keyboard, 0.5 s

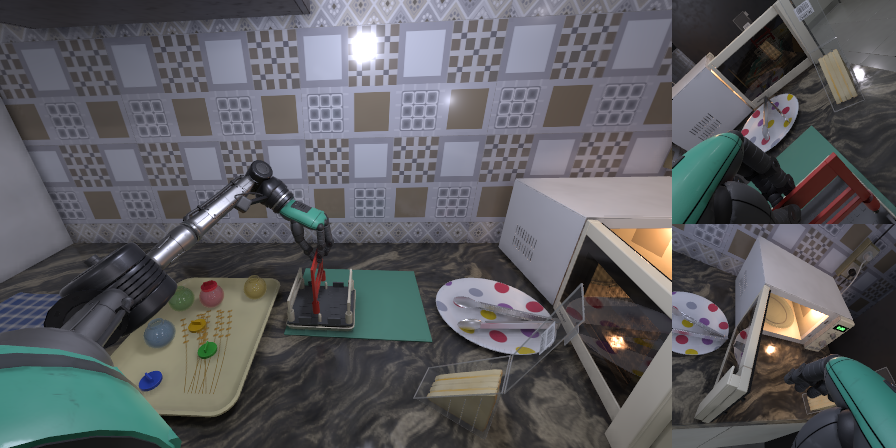R 395 120 125, 0 100 1, 56 0 83, 96, tips 15 -12 123, 21 106 124, 4 106 125, -13 107 122, -28 104 102. L -55 345 555, 15 99 -4, -95 16 26, 0, tips 16 -38 123, 22 -53 126, 4 -51 124, -13 -48 122, -27 -50 109. Base. Head 34 23. Camera 516, -1 43 90, 100 3 0

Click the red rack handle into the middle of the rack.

L> d8 f9 w4 k1 j1
